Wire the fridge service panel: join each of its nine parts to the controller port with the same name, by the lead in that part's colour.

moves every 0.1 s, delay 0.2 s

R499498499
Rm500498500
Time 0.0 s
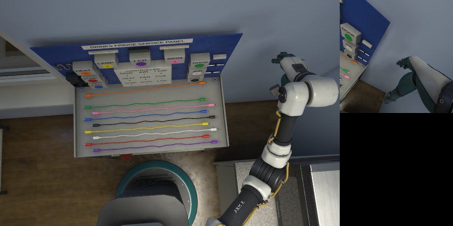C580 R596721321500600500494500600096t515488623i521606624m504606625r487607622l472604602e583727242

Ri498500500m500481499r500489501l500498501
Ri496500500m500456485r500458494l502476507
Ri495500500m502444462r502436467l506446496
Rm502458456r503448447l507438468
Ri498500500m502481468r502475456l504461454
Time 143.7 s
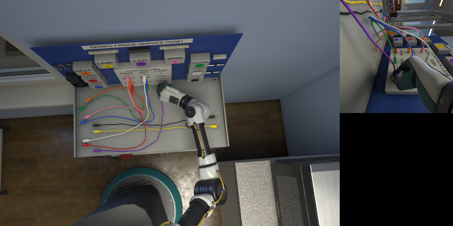C580 R499795335477559577404472493000t523545621i515564626m507545563r490543556l478541551e541759224

hold
Rt499517492i505473490
Rt501500500i500499500
Rt500498500i499502500
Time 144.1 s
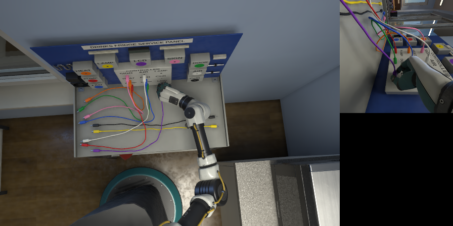C580 R499796335478559578404472494000t522544621i515564626m507545563r490543556l478541551e541759223

Rt500497499i498504499
Rt500497499i499504499
hold
Rt498495501i499500500m500499502r500499502l500499501
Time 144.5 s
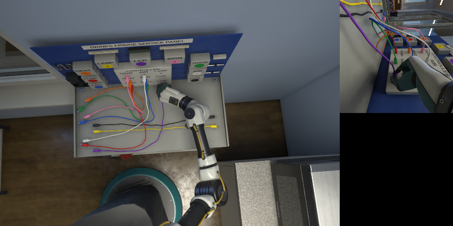C580 R499796334478559577404472494000t522541621i515568626m507545563r490543556l478541551e541759222

R499498499t496493503i500497500m500499506r500498504l500499503
Rt495492503i501496500r500497505l501498506
Rt495494502i500496499m500500504r500499506
R500494497i500497499m499500502
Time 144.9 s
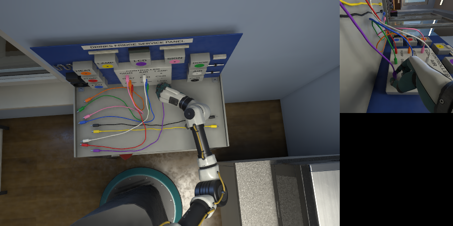C580 R499796334478559577404472494006t520535623i515568626m507544566r490541559l478540553e541759222

R503487492t498498500m499500502r500501503l500500502
R507480484499499501500i500499500r500500502l500500502
R510474475499497503500m500500502
R508474471498496505500m500500502r500499501l500500502
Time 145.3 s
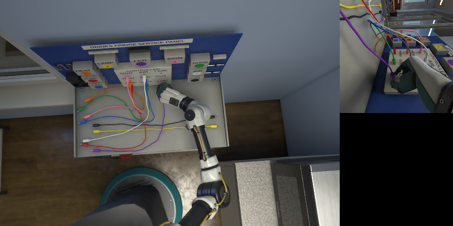C580 R499794333478559577404472494009t516531624i515565625m506544569r490541563l479539557e543758221

R503480472497497508500m500500502r500500501
R498493488498499508500m500500502r500500501
R495506511501502506500m500500502
R492514525502503504500m500500502
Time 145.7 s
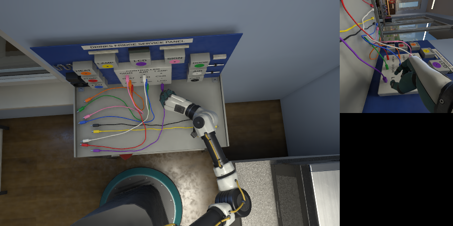C580 R502785322470560574407464492010t516530624i515565626m506543571r490540565l478539560e558747215

R491514523501503502500m500500502
R494510514
R497504506501501500500
hold
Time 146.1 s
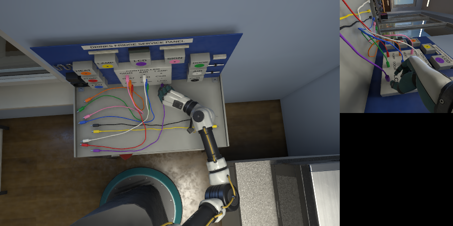C580 R500790329470557576409460494009t516530624i515565626m506543573r490540566l478539560e550753219

R499499499
hold
hold
hold
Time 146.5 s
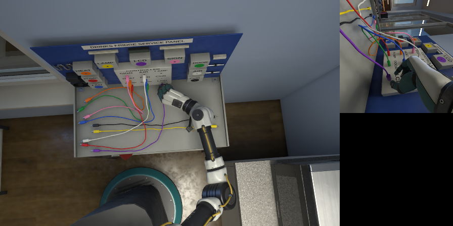C580 R500791331470556577409459494009t516530624i515565626m506543574r490540566l478539560e548755220

R495505502
R492511504
R491512504
R494508503
R496504501
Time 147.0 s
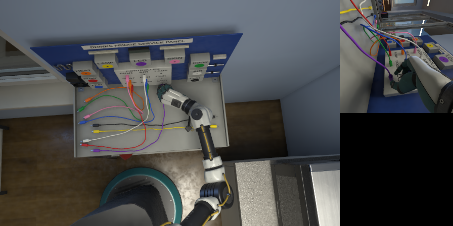C580 R498794332470556577409459494009t516530624i515565626m506543574r490540566l478539560e545757221

hold
hold
hold
Rt499503501i500495500
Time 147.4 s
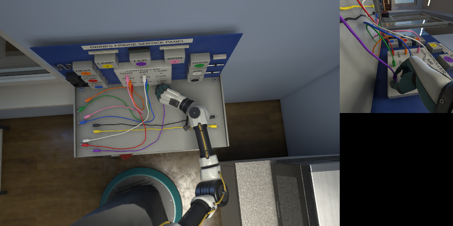C580 R497796333470556577409460494009t516530624i515565626m506543574r490540566l478539560e542758222

hold
Rt500504500i501494500
Rt500506500i501494500
Ri501494500
Rt500500499
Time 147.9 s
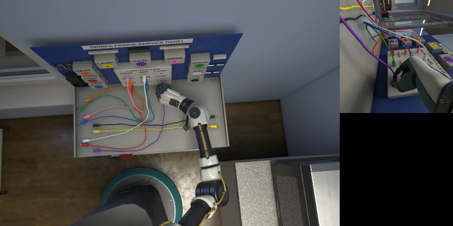C580 R497796333470556577409460494005t515532625i515561626m506543574r490540566l478539560e542758222

Rt501514495i502486494m500500499r500500499l501500499
Rt503528488i505474487m500500497r500500497l501500497
Rt505538480i507466479
Rt505537481i507467481m500500497r500500497
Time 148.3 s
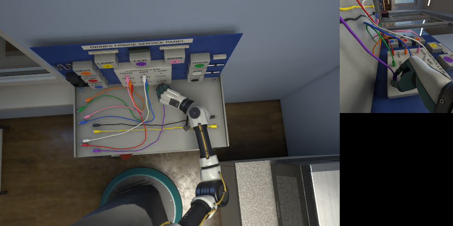C580 R497796333470556577409460494002t515533625i516557626m506543574r490540566l479539560e542758222

Rt505537481m500500497r500500497l501500498
Rt505536482i507466480m500500497l501500498
Rm500500497r500500497l500500498
Rt504530487i505472486m500500497r500500497l500500498
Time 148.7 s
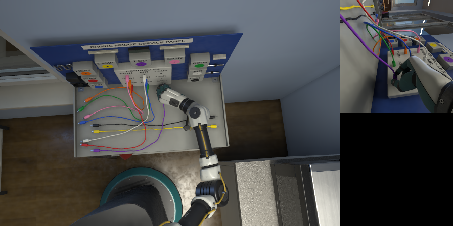C580 R497796333470556577409460494000t515535624i516556625m506543570r490540561l479539556e542758222

Rt503522491i504480491m500500497l500500498
Rt503518493i503484493m500500497r500501497l500501498
R500496500i503483493m500500497l500501498
R501495501
R501496502
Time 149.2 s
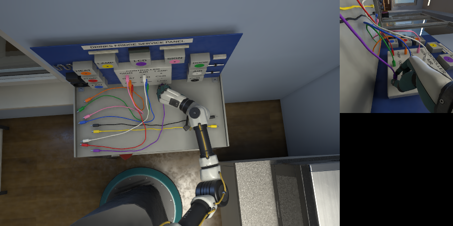C580 R497796333470556577409460494000t515535624i516557625m506544566r491540558l479540553e542758222

R500497503500500500500t502520493i504480492m500501499r499501499l500501499
Rt502524491i505476489
Rt502528488i504472486m500501499r499502499
Rt502531486i500469483
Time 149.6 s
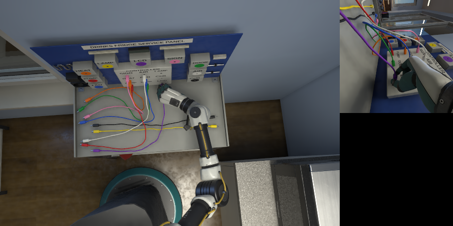C580 R497796333470556577409459494000t516535624i516557625m507544564r491541557l479540552e542758223

Rt505534483i506466480
Rt506537480i508464477
hold
R500498503
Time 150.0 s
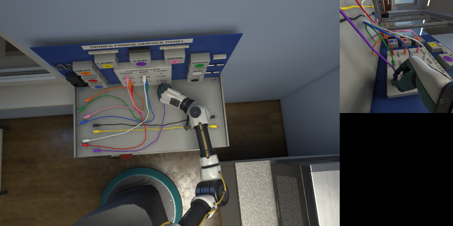C580 R497796333470557577409459494000t516536624i517556625m507545563r490543556l478541551e542758223

R501498504
R501498505
R501498507
R501498508
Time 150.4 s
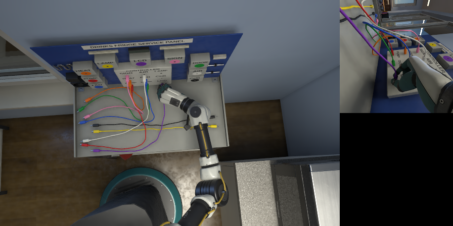C580 R497796333470557577409459494000t516536624i516556625m507545563r490543556l478541551e542758223

R501498510
R501499510
R501499510
R501499509
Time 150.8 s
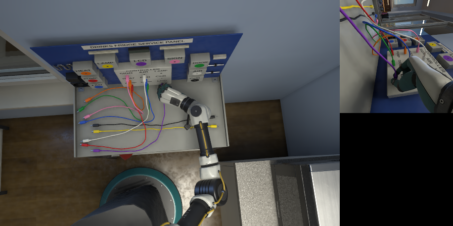C580 R497796334469557576409459493000t517537624i516556625m507545563r490543556l478541551e541758224

R501500508
hold
R501497506t500532482
Rt499526485i507468480
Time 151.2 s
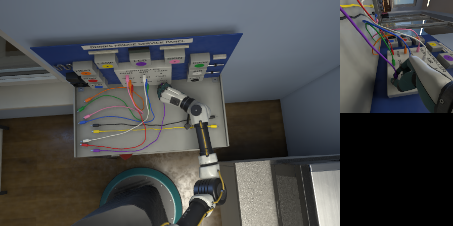C580 R497796334469557576409459493000t520540622i517555625m507545563r490543556l478541551e540758225

hold
hold
R503493501t499514494i503483492
Rt500501500i499500500
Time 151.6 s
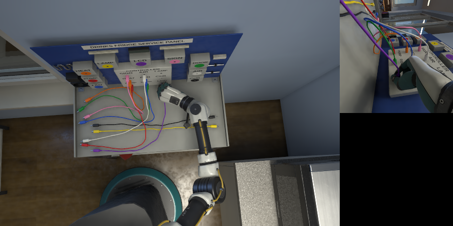C580 R497798335469557576409459494000t522546620i517552624m507545563r490543556l478541551e540758225

Rt500498500i500502500
Rt497490501i499508500m500500502r500499502l501498502
R502494499t494487502i498509500m500499507r500498506l501498505
Rt493485503i498508500m500499505r500499505l501498505
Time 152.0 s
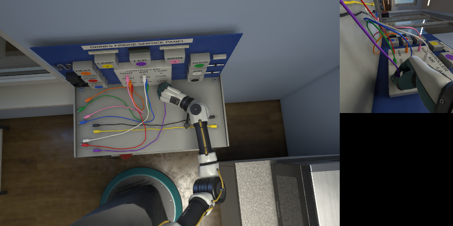C580 R497797335470557577409459494000t523544621i517556625m507545563r490543556l478541551e540758225

R501497495t494490502i498505500m500499507r500499503
R500497494500500499500t497496501m500500505r500498503l500500502
R499496493503501496500i500499500m500500505r500498504l500500502
R498496494507501491500
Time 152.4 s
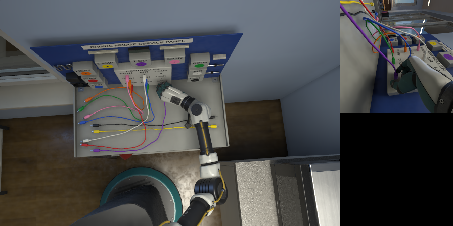C580 R498796335470556577409459494009t517531623i515565625m507544568r490541561l479539556e541758224

R498496493510501487500l500500502
R498495492512502485500r500501501
R497495491512502485500r500501501
R497495491513502484500r500501501l501500501
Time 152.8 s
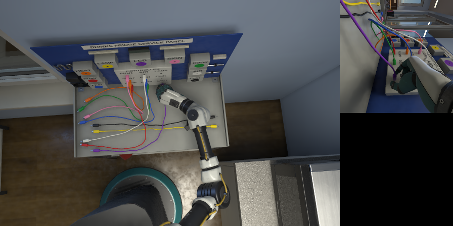C580 R498795333477553581405470492011t515529624i515565625m507543574r490539565l478539558e544759220

R497495491513502484500
R497495491513502484500
R497495492512502485500
R498496493511502486500
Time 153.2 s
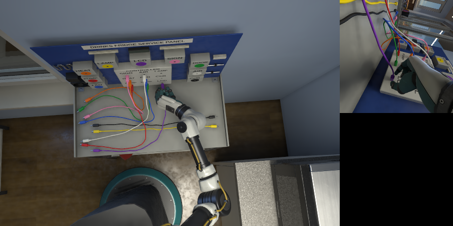C580 R498794330489542590401492492011t515529624i515565625m507544574r490540566l479539559e544761212

R498497496507501491500
R499498498504500496500
hold
hold
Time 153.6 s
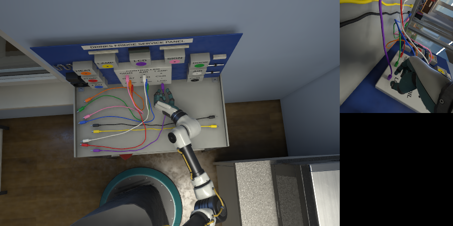C580 R498792327498530595401511494011t515529624i515565625m507544574r490540566l479539560e541765206

hold
R498503503500500499500
R497507507
R496508509
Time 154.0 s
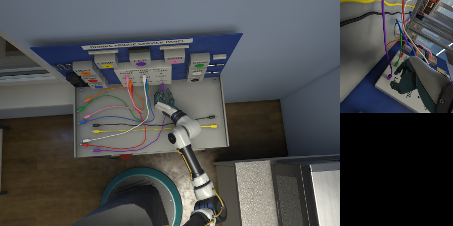C580 R498792328498528596401512494011t515529624i515565625m507544574r490540566l479539560e541765206

R496507507499500500500
R498503504
R499501502
R499500501
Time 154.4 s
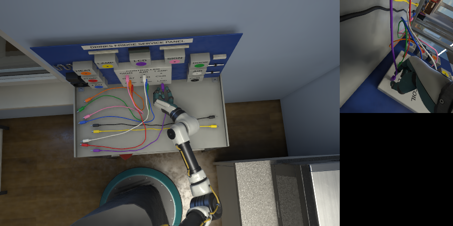C580 R497795331498529596401513494011t515529624i515565625m507544574r490540566l479539560e537767209

hold
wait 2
Rt500504500i500496500
R499498499
hold
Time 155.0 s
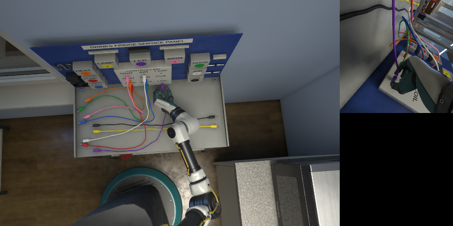C580 R497796331498529596401513494011t515529624i515565625m507544574r490540566l479539560e537767210

Rt500503500i500496500
Rt500503500i500496500
Rt500504500i500496500
Rt501500500i500499500
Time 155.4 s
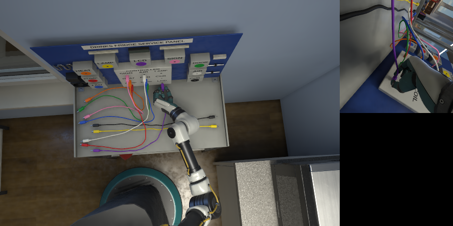C580 R497796331498529596401513494005t515532624i515561625m507544574r490540566l479539560e537767210

Rt502514495i503485494m500500499r500500499l500500499
Rt504529487i506472486m500500497r500500497l500500497
Rt505538479i508463477
Ri508465479m500500497r500500497
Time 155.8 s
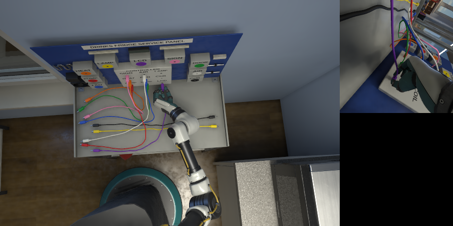C580 R497796331498529596401513494002t515534624i516558625m507544574r490540566l479539559e537767209

Rt505537480i508464478m500500497r500500497l501501497
Rm500500497
Rm500500497r500500497
Rm500500497r500501497l500500498
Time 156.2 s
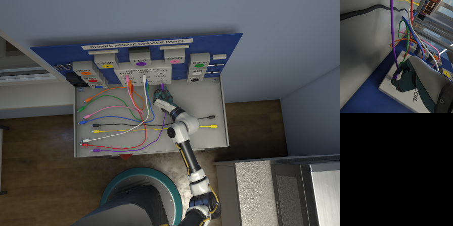C580 R497796331498529596401513494000t515536623i516558625m507544569r490540562l479540555e537767210

hold
Rm500500497r500501497l500500498
hold
R499498501
R499498502m500501498r500501499l500501499
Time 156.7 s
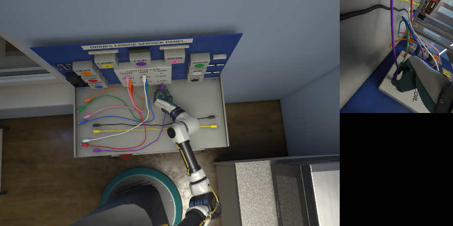C580 R497796331498529596401513494000t515536623i516557625m507544566r490541559l479540553e537767210

R499498504
R499499506
R500498507r499501499l500501499
R500497509
